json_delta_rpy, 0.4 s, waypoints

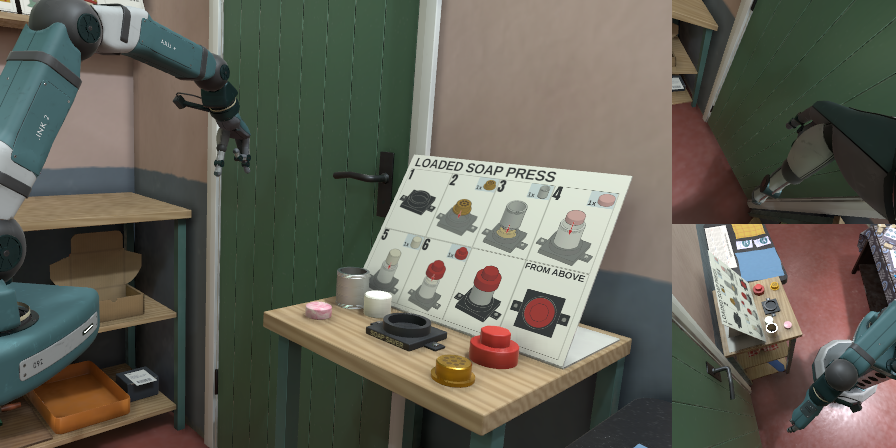R 260 591 202, -1 0 -100, 36 93 0, 71, tips 15 -12 123, 16 105 124, 6 43 76. Camera 583 -729 324, -6 98 -17, 100 7 5

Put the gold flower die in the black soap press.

{"arm": {"position": {"x": 22.4, "y": -30.9, "z": -5.4}, "rotation": {"roll": 0.0, "pitch": 0.1, "yaw": -2.8}, "grip": 0.52, "thumb": {"thumb_x": 0.1, "thumb_y": 12.5, "thumb_z": 1.1}, "index": {"index_x": 0.1, "index_y": -12.8, "index_z": 1.1}, "middle": {"middle_x": 0.2, "middle_y": 0.2, "middle_z": -1.8}}}
